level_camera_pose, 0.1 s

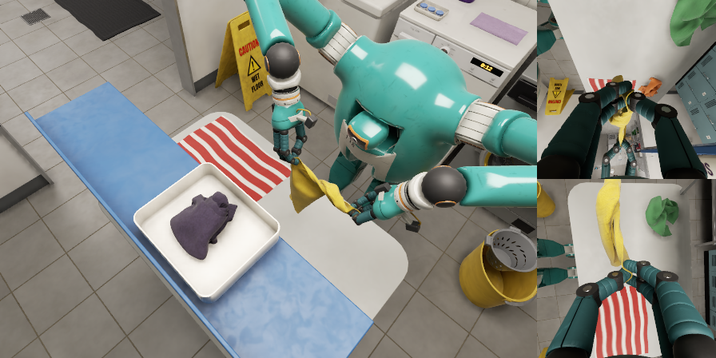R 77 661 500, 16 91 -37, -72 -15 -68, 0, tips 0 -1 145, 12 4 146, -12 4 147. L 220 705 372, -44 87 23, -62 -12 -77, 0, tips 0 1 144, 12 0 147, -12 -1 146. Base. Camera 1809, 2 83 55, 100 -2 0
R519665375516591463428485432000t500500500i500500500m500500500 L555676343456587523438488423000t500500500i500500500m500500500 B500500500

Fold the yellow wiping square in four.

R519660372516591462427485433000t500529479i500477485m500473483 L553678343451583527440490421000t500473480i500525485m500524485
